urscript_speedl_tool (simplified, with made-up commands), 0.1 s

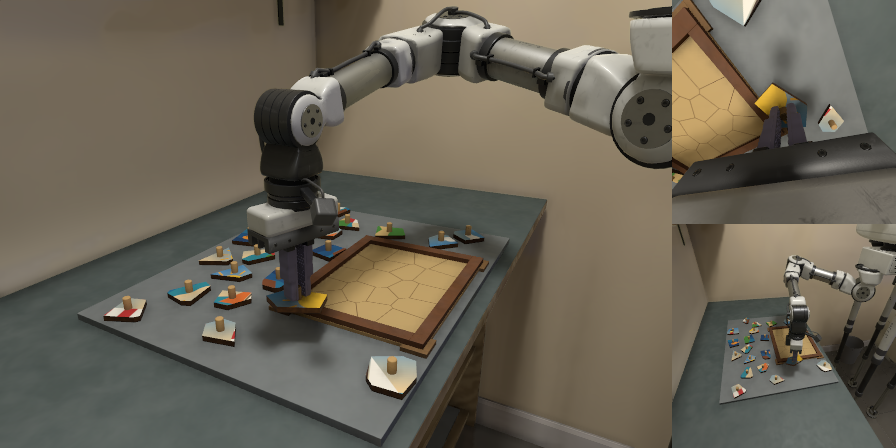R -56 304 574, 0 100 0, -75 0 -66, 10. Base. Camera 390, -1 35 94, 100 1 0

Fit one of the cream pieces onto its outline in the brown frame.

speedl(in_tool([-0.066, -0.148, 0.004, 0.00, 0.00, -0.69]), a=5)
rq_move(255)
set_base([0.000, 0.000, 0.00])
